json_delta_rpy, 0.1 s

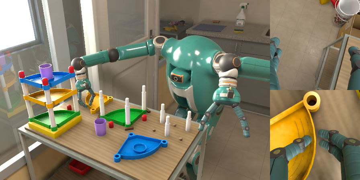R 633 -252 38, 3 31 -95, 99 -11 -1, 13, tips 0 -15 144, 12 14 146, -12 15 146. L 538 539 240, 46 33 -82, 57 -82 0, 126, tips 0 75 145, 12 -74 147, -12 -74 147. Base. Camera 1225 903 759, -57 -69 -45, -77 64 -2

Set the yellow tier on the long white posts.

{"right": {"position": {"x": -0.2, "y": -0.2, "z": -1.7}, "grip": 0.02, "thumb": {"thumb_x": 0.0, "thumb_y": 6.9, "thumb_z": -3.0}, "index": {"index_x": 0.0, "index_y": -5.2, "index_z": -1.8}, "middle": {"middle_x": 0.0, "middle_y": -5.1, "middle_z": -1.8}}}
